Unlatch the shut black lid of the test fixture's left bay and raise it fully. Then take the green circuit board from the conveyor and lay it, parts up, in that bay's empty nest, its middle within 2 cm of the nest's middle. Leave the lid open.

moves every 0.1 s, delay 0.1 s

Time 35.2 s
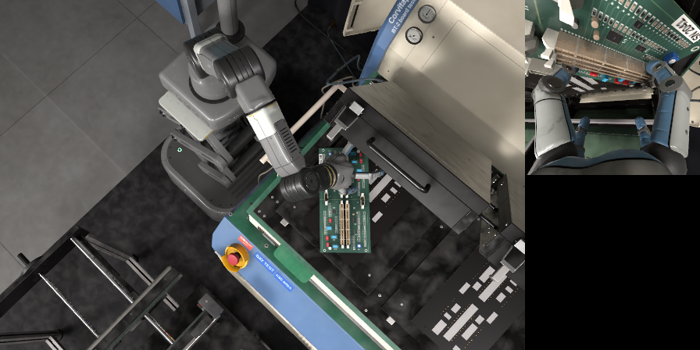C575 R561794341568563538511441580114t500436623i564500623m500563623r437500623e489739377

R509498498501508501500
R510498498501508500500
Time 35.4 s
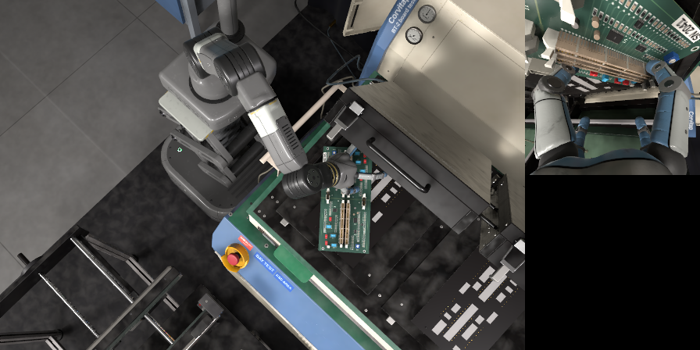C575 R564793341569564534517440578113t500436623i564500623m500563623r437500623e489739378

R510498498501508500500i498500500
R509498497501508501500
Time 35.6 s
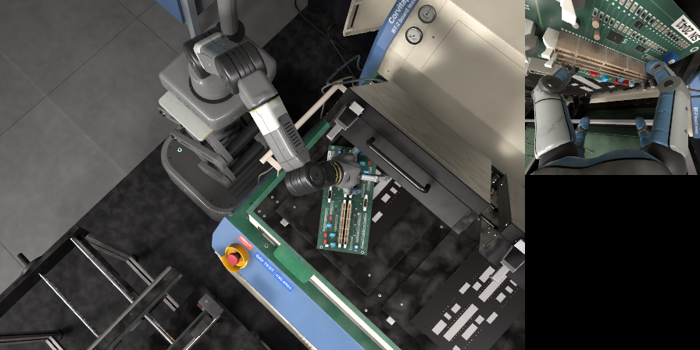C575 R566793340571564530521440577114t500436623i564500623m500563623r437500623e490739379

R509498497501508501500i498500500
R510498497501509500500
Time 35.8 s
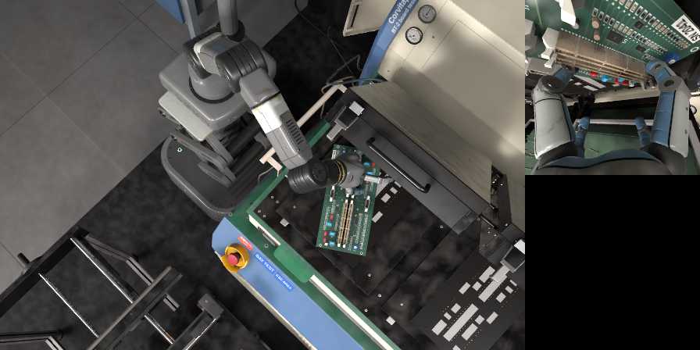C575 R568793339572564526527439575114t500436623i564500623m500563623r437500623e491738380

R509498496501509500500t500502501
R509498496501508501500
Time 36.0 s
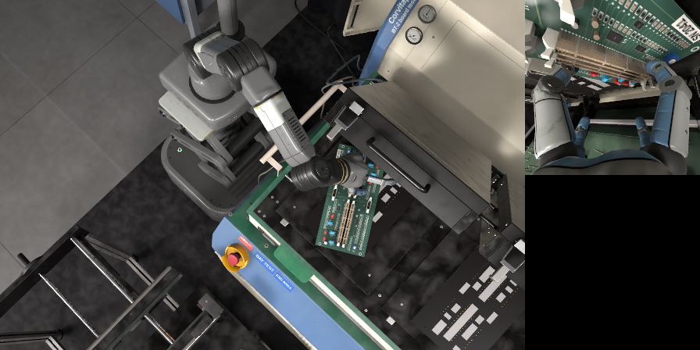C575 R570793339573564523531439573114t500436623i564500623m500563623r437500623e491738380

R509498496501508501500i497500501
R509499496501508501500
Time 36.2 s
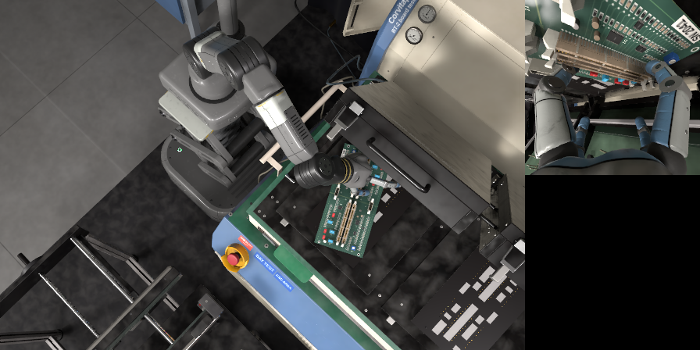C575 R572793338574565519536439571113t500437623i564500623m500563623r437500623e491738381

R508499495501508500500t500501500
R508499495501508500500
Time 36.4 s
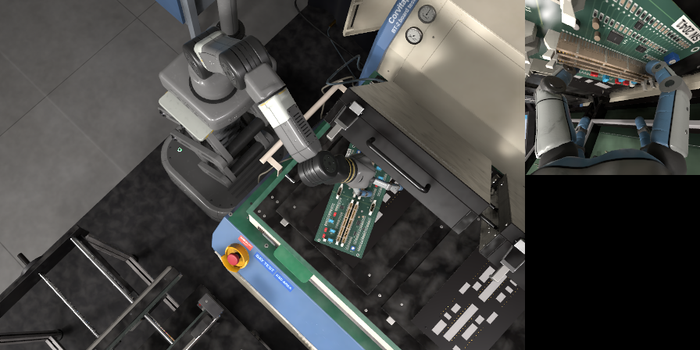C575 R575793336574566514541439567113t500437624i564500623m500563623r437500623e493738381

R508498495501508501500
R507499495501507501500
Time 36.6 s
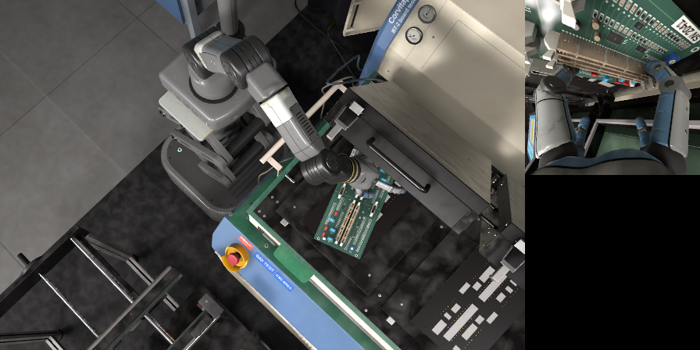C575 R576793335575566511544438565113t500437624i564500623m500563623r437500623e493738381

R506499495500507500500
R505499495500507500500
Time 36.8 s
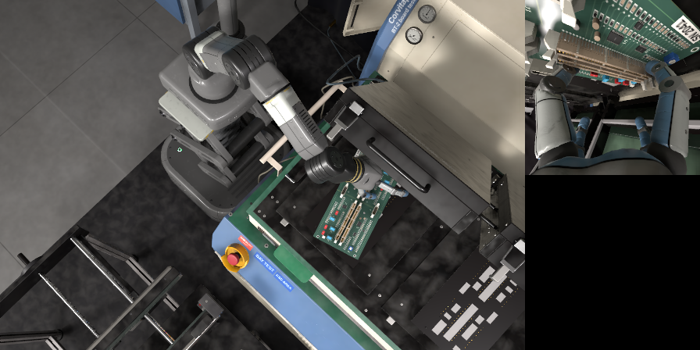C575 R578793334574567508549438562113t500437623i564500623m500563623r437500623e494739381

R505498496501506501500t500501499
R506499496501506501500
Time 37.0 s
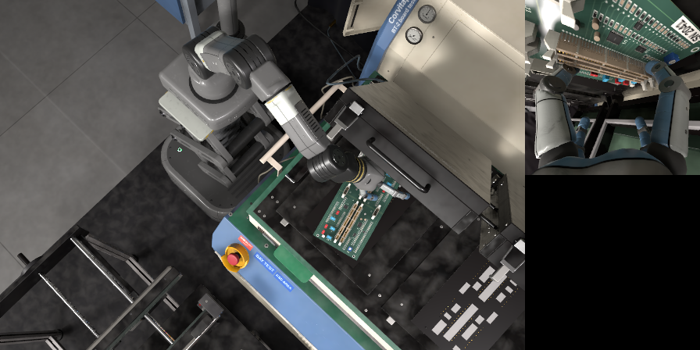C575 R580793332574567503553439559113t500437623i563500623m500563623r437500623e495739382

R506499496501507500500
R505499496501506500500t500501500
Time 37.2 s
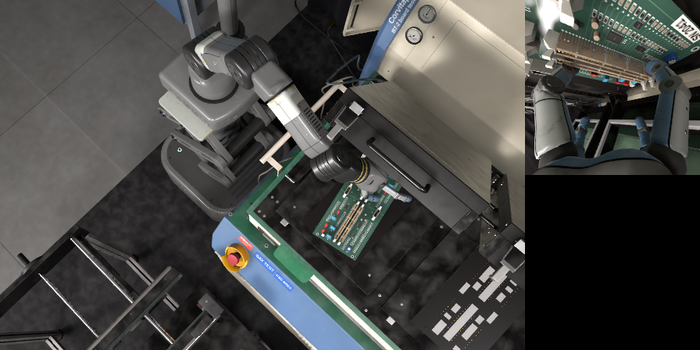C575 R581793331574568501556439556113t500437623i564500623m500563623r437500623e496740382

R503499496500505500500
R502499497500504500500
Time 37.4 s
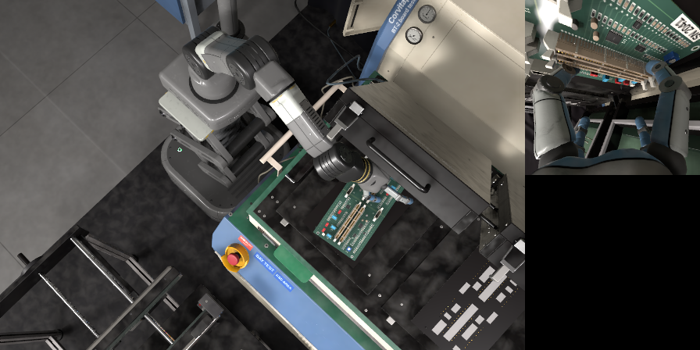C575 R582793330573568498558439553111t500438623i564500623m500563623r437500623e496740382

Rt500499500i496500501
Rt500498500
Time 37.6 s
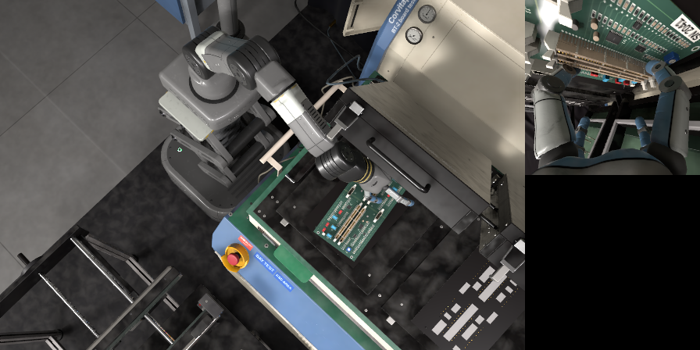C575 R583792330573568497559439552111t500438623i564500623m500563623r437500623e496740382

R499499501
R499498500
R496490498500498499500t500498500
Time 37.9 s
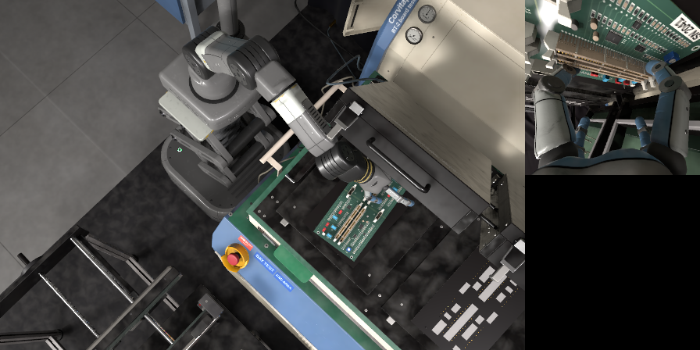C575 R583792330573568497559439552112t500438623i564500623m500563623r437500623e496740382

R491481496500496499500
R483473492500496499500i496500501
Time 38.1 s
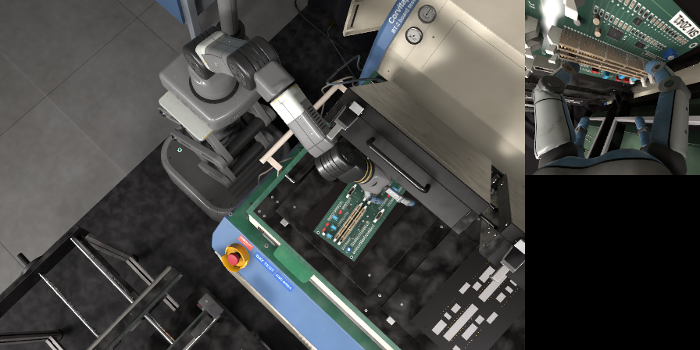C575 R582790329574568499558438554113t500436623i563500623m500563623r437500623e496740382

R475470489499496499500i501500500
R463472490t500501500
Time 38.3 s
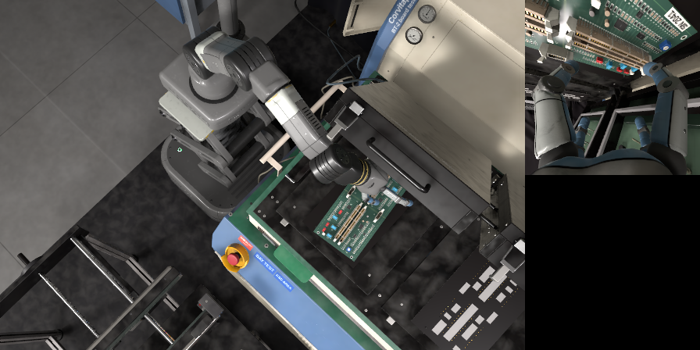C575 R577782326574567501555438556114t500436623i561500624m500563623r437500623e493739381

R453477493500499500500
R449480494i502500499
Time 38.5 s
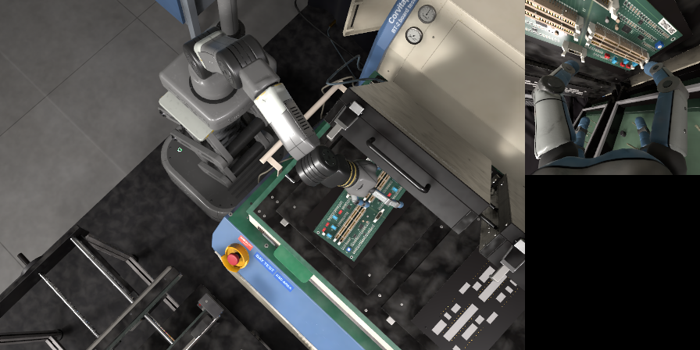C575 R567777325574567501555438557113t500437623i562500624m500563623r437500623e488736382

R449481495
R450482495
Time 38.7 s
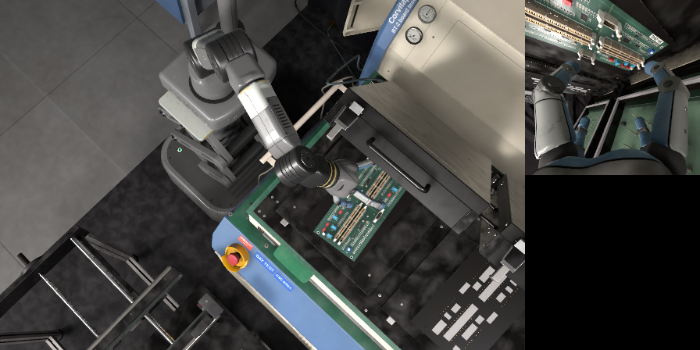C575 R556773323574567501554438557113t500437623i563500623m500563623r437500623e482733384

R453483495
R463487497
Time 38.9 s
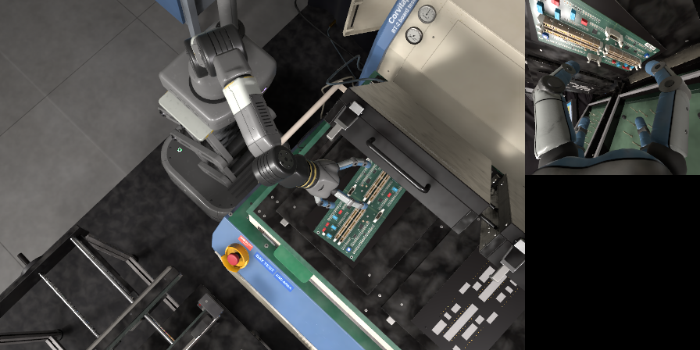C575 R545770322574567501554438557113t500437623i563500623m500563623r437500623e478731385

R474491498
R487495499
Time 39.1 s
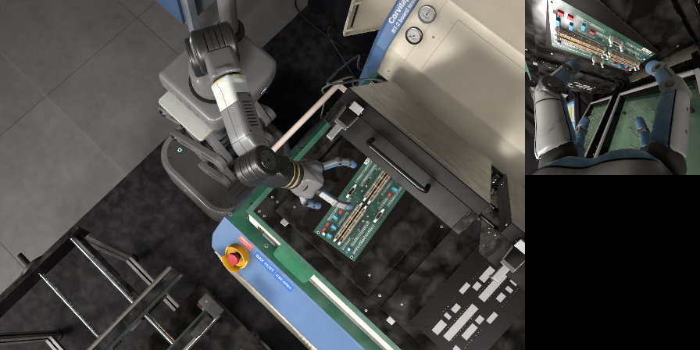C575 R541768322574567501554438557113t500437623i564500623m500563623r437500623e477731386

hold
R499499500
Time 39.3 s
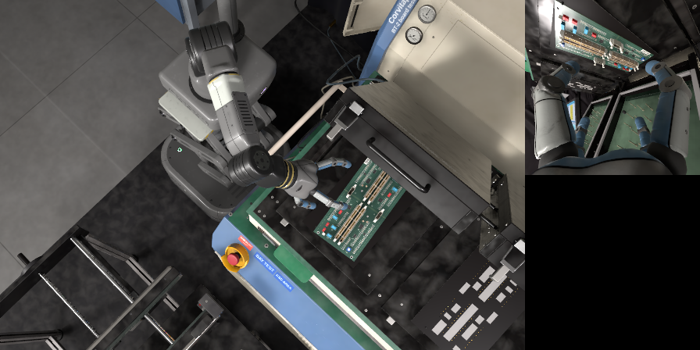C575 R539767321574567501554438557113t500437623i564500623m500563623r437500623e476730386

hold
hold
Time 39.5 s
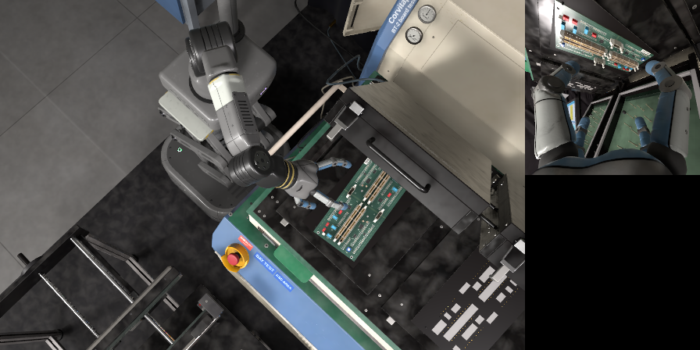C575 R539767321574567502555438557113t500437623i564500623m500563623r437500623e476730386

hold
hold
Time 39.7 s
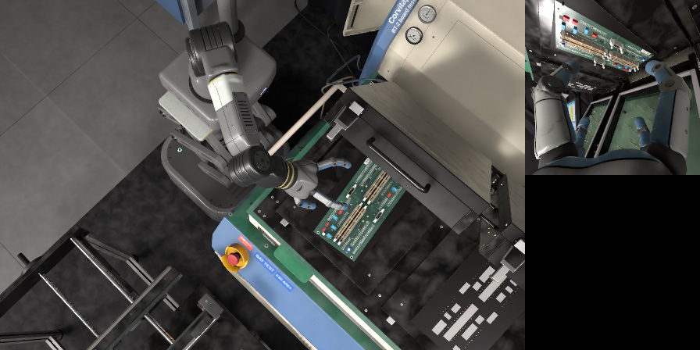C575 R539767321574567502555438557113t500437623i564500623m500563623r437500623e476730386

hold
hold
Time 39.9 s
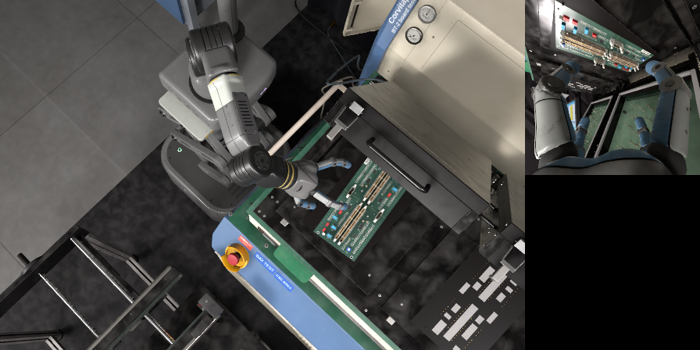C575 R539767321574567502555438557113t500437623i564500623m500563623r437500623e476730386

hold
hold
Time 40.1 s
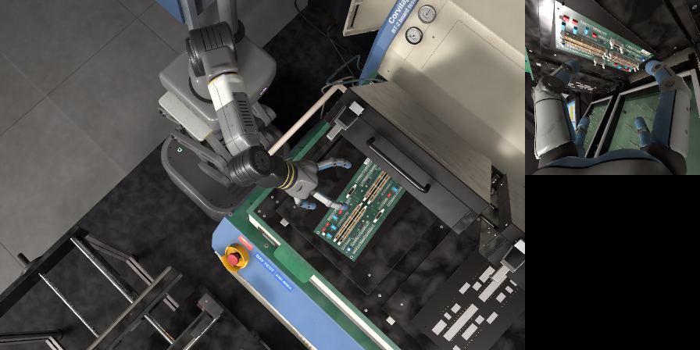C575 R539767321574567502555438557113t500437623i564500623m500563623r437500623e476730386

done
